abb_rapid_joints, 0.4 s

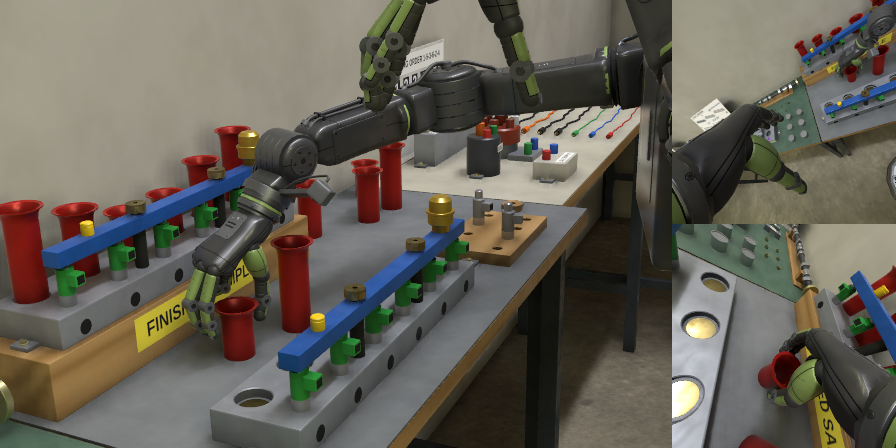R joints 83 5 -92 59 83 -46 4, 598 90 51, 0 0 -100, 63 78 0, 59, tips 15 10 124, 24 83 125, 6 84 125, -10 40 66, -22 39 59. L joints 123 85 -58 118 104 -115 36, 282 383 395, 0 0 -100, -100 0 0, 96, tips 15 12 123, 21 -106 124, 4 -106 125, -13 -107 122, -28 -104 102. Torso joints 415. Base. Camera 197 1100 519, 24 -92 -30, -97 -24 -4
T_ROB_R: MoveAbsJ [82.6,5.0,-92.2,58.6,82.7,-46.4,4.2], vmax, fine, tool0;
T_ROB_R: g_MoveTo 58.5;
T_ROB_R: Set_thumb [14.9,9.7,124.4];
T_ROB_R: Set_index [23.7,82.7,125.1];
T_ROB_R: Set_middle [6.3,83.6,125.3];
T_ROB_R: Set_ring [-9.7,40.0,66.0];
T_ROB_R: Set_little [-21.6,38.9,59.3];
T_ROB_L: MoveAbsJ [122.9,85.3,-58.0,118.1,103.7,-114.6,35.8], vmax, fine, tool0;
T_ROB_L: g_MoveTo 96.0;
T_ROB_L: Set_thumb [15.1,12.0,123.1];
T_ROB_L: Set_index [21.1,-105.7,124.2];
T_ROB_L: Set_middle [4.0,-106.2,125.3];
T_ROB_L: Set_ring [-12.5,-106.9,121.5];
T_ROB_L: Set_little [-28.1,-104.4,102.2];
Set_torso [414.7];
Set_base [0.0,0.0,0.0];

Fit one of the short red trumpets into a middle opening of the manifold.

T_ROB_R: MoveAbsJ [82.5,5.0,-92.2,58.5,82.7,-46.4,4.1], vmax, fine, tool0;
T_ROB_R: g_MoveTo 44.0;
T_ROB_R: Set_thumb [14.9,16.4,124.4];
T_ROB_R: Set_index [23.7,74.1,125.1];
T_ROB_R: Set_middle [6.3,75.2,125.3];
T_ROB_R: Set_ring [-9.8,39.9,66.0];
T_ROB_R: Set_little [-21.2,38.9,58.7];
Set_base [0.0,0.1,0.0];
